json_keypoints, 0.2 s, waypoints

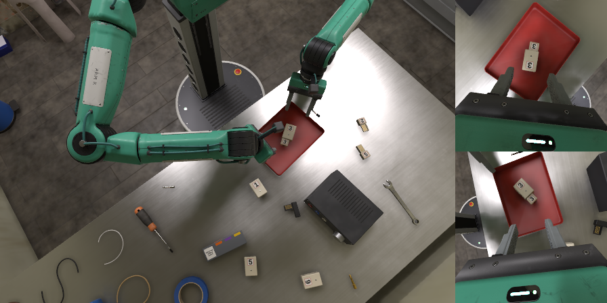R 549 -150 171, 2 48 -88, 100 -4 0, 50. L 513 21 134, 27 -40 -88, -84 -55 0, 62. Camera 714 -377 1032, -25 12 -96, 60 80 -5
{"right": {"points": [546.5, -208.4, 276.0, 514.2, -149.1, 170.8, 584.0, -151.8, 171.0]}, "left": {"points": [480.8, 69.2, 238.9, 478.6, -1.3, 133.5, 547.0, 43.7, 133.8]}}

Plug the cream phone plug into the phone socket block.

{"done": true}
